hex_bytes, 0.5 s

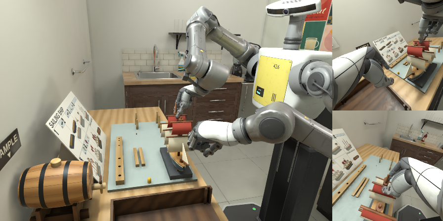R 50 293 796, -39 92 -1, -17 -6 98, 9, tips 16 32 134, 17 67 135, 7 48 68, -12 47 60. L 106 318 556, -21 88 42, 92 32 -22, 18, tips 15 -27 135, 17 -75 136, 7 -47 80, -11 -43 71. Base. Camera 536, 1 34 94, 100 -2 0

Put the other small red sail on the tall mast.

7FD7FB801800800800E848267838247F287381B800800800800800800800800800800800800D43800800800800800800800800800800800800800800800
